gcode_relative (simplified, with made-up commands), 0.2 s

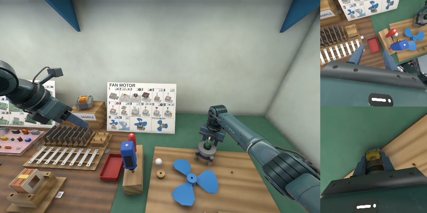R 605 -222 39, -1 0 -100, -49 -87 1, 42. L 446 288 312, 44 -25 -86, -50 -86 0, 56. Base. Camera 118 5 584, 84 4 -54, 5 -100 0

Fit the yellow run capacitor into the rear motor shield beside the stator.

T1 G91 G1 X0.0 Y0.0 Z0.0 A0.0 B0.0 C0.0 S45.7
